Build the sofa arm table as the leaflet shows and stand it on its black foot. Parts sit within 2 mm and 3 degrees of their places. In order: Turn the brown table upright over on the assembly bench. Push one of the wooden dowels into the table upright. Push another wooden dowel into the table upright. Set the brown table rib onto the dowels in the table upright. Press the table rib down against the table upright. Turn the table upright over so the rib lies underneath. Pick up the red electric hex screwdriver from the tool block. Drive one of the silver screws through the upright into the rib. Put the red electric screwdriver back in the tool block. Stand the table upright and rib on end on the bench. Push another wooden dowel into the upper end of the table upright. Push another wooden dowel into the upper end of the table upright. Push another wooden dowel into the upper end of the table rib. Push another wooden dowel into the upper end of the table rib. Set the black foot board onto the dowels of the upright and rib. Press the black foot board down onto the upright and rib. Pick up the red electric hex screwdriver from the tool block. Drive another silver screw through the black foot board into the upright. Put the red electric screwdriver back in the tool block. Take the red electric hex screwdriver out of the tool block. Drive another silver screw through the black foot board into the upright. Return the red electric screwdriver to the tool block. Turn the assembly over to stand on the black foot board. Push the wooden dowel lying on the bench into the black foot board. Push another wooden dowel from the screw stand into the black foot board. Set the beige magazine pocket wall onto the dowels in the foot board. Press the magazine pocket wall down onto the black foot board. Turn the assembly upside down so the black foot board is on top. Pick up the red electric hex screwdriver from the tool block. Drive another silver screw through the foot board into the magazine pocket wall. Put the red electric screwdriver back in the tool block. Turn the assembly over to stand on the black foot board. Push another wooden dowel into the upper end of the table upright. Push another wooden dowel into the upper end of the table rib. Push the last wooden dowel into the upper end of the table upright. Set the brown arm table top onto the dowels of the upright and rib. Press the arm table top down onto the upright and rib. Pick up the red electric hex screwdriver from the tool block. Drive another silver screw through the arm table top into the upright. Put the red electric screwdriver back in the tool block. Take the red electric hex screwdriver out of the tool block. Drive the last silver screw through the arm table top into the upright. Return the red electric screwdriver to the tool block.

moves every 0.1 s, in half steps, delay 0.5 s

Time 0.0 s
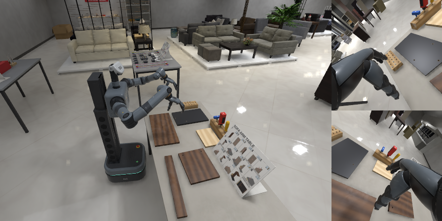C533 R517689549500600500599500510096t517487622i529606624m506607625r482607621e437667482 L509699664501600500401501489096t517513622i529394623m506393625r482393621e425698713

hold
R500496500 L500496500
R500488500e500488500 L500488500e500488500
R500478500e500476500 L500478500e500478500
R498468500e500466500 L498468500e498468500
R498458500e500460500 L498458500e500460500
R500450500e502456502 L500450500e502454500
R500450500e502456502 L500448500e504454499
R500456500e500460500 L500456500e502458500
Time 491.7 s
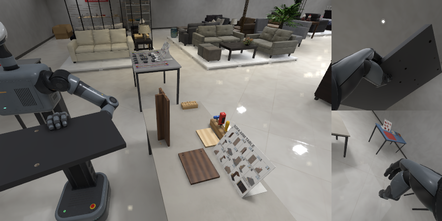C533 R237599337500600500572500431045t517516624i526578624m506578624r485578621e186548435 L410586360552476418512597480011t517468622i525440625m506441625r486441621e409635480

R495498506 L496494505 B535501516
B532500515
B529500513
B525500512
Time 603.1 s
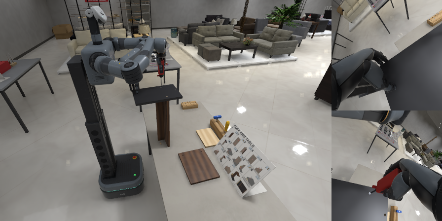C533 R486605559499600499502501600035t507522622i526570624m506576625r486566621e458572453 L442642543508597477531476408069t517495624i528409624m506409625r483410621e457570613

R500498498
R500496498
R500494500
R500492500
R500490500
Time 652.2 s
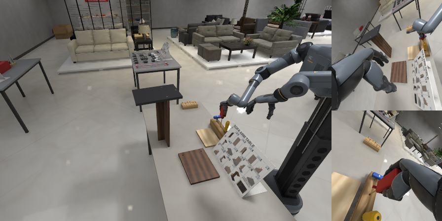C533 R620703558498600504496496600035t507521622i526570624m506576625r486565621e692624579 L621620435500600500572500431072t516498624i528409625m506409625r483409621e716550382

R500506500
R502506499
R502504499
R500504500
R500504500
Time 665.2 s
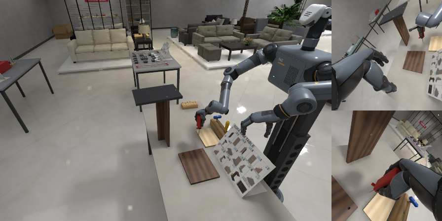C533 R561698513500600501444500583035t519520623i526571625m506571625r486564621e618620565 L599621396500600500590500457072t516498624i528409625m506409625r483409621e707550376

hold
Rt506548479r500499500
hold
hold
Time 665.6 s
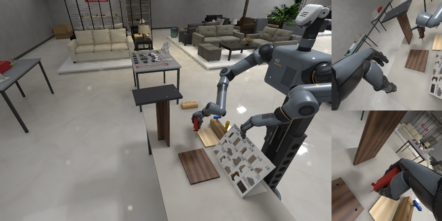C533 R559698511500600501442499582035t519520623i526571625m506571625r486564621e617620564 L599620395500600500591500458072t516498624i528409625m506409625r483409621e706550375

R504494501
hold
R500498500 B500500500 E494498
E473491
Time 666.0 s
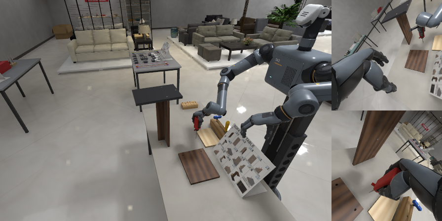C533 R559698512500600500442500582035t519520623i526571625m506571625r486564621e617620565 L598620395500600500591500458072t516498624i528409625m506409625r483409621e706550375

E441481
E408470
Rt505548479 E384463
E374459
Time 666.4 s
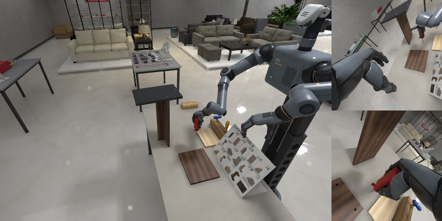C533 R559698512500600500442499582035t518519624i526571625m506571625r486563621e617620564 L599620395500600500591500458072t516498624i528409625m506409625r483409621e706550375

E381462
E404469
E438480
hold
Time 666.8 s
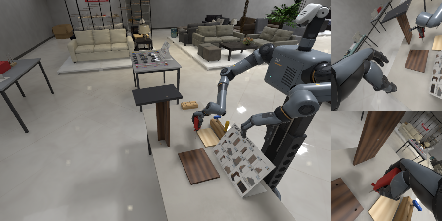C533 R559698511500600501442500582035t518519624i526571625m506571625r486563621e617620564 L598621395500600500591500458072t516498624i528409625m506409625r483409621e706550375

hold
hold
hold
hold
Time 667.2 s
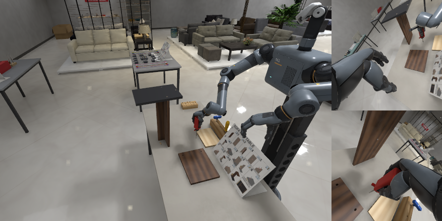C533 R559698512500600500442500582035t517520623i526571625m506571625r486563621e617620564 L599620395500600500591500458072t516498624i528409625m506409625r483409621e706550375

hold
R507498545
R513498590
R514500610500502500500e523482589
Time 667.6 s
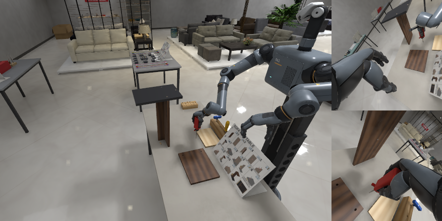C533 R559698511500600500442500582035t517520623i526571625m506571625r486563621e617620564 L599620395500600500591500458072t516498624i528409625m506409625r483409621e706550375

R514500610e525476583
R515498605500502500500e530474579
R515498605e534472577
R513498601e533468570
R514498602500502500500e535464563
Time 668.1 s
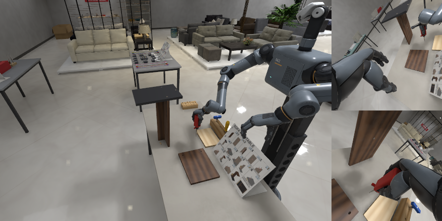C533 R560698520500600501442499582035t517520623i526571625m506571625r486563621e619619573 L598621394500600500591500458072t516498624i528409625m506409625r483409621e706550375

R515498605e536462559
R515500605e536460555
R515500605502502501500e536462547
R515498605e537460543
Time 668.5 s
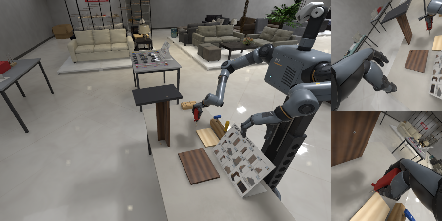C533 R563698544500600500444500583035t517520623i526571625m506571625r486563621e626614591 L599620395500600500591500458072t516498624i528409625m506409625r483409621e706550375

R514496602500502500500e533458538
R514496602
R514498602
R514498602
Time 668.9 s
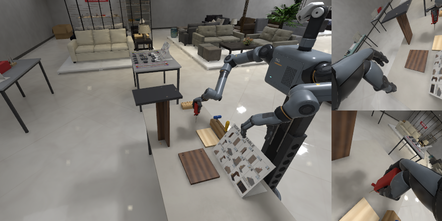C533 R566699570500600500444500583035t517520623i526571625m506572625r486563621e635604607 L599620395500600500591500458072t516498624i528409625m506409625r483409621e706550375

R515498605502502501500
R514498602
R514496602500502500500e516470513
R513496604
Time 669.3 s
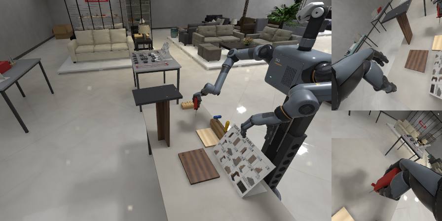C533 R569699590500600500445500584035t517520623i526571625m506571625r486563621e641597613 L599620395500600500591500458072t516498624i528409625m506409625r483409621e706550375

R513496604
R517498602502502501500
R516496604
R515496605
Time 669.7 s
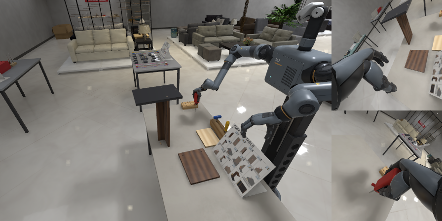C533 R572699613499600500446499584035t517520623i526571625m506572625r486563621e647590617 L599620395500600500591500458072t516498624i528409625m506409625r483409621e706550375

R516496604499502502500
R515496601
R514496602e495516497
R514500600502502501500e487522491
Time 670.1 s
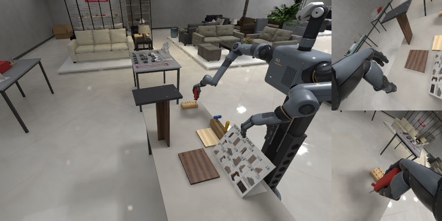C533 R575700635499600500447500585035t517520623i526571625m506572625r486563621e651586619 L599620395500600500591500458072t516498624i528409625m506409625r483409621e706550375

R509512578e484538487
R507522552
R505516525
hold
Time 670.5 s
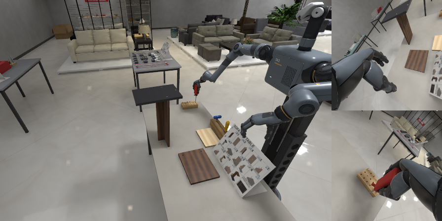C533 R578700659499600499448500585035t517520623i526571625m506572625r486563621e653588620 L599620395500600500591500458072t516498624i528409625m506409625r483409621e706550375

hold
hold
hold
hold
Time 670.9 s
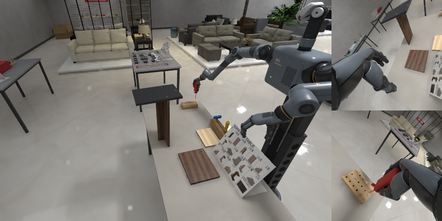C533 R580703676499600499448500586035t517520623i526571625m506572625r486563621e649595617 L599620395500600500591500458072t516498624i528409625m506409625r483409621e706550375

hold
hold
R501496498
hold
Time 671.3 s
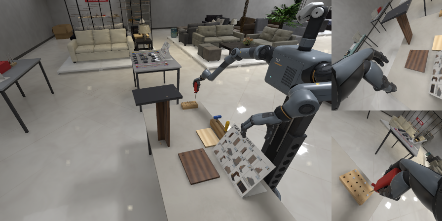C533 R580704677499600500448499586035t517520623i526571625m506572625r486563621e649597617 L599620395500600500591500458072t516498624i528409625m506409625r483409621e706550375

hold
R507506497
R512516496498500499500
R509518497
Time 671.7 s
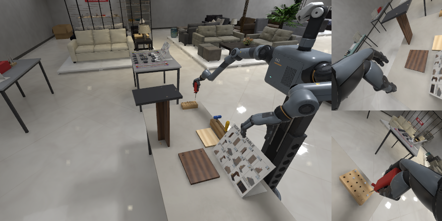C533 R580704677499600500449499586035t517520623i526571625m506572625r486563621e649597617 L599620395500600500591500458072t516498624i528409625m506409625r483409621e706550375

R503510499
R501504498
R500498500
hold
hold
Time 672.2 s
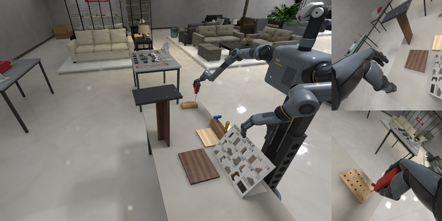C533 R582706677499600499449500586035t517520623i526571625m506572625r486563621e650599616 L599620395500600500591500458072t516498624i528409625m506409625r483409621e706550375

R500502500
R500508500
R500510500
R500508500
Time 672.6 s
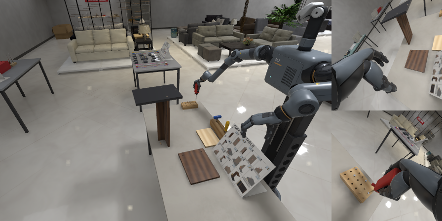C533 R582707677499600499449500586035t517520623i526571625m506572625r486563621e649600616 L599620395500600500591500458072t516498624i528409625m506409625r483409621e706550375

R500506500
R500504500
hold
R500498500
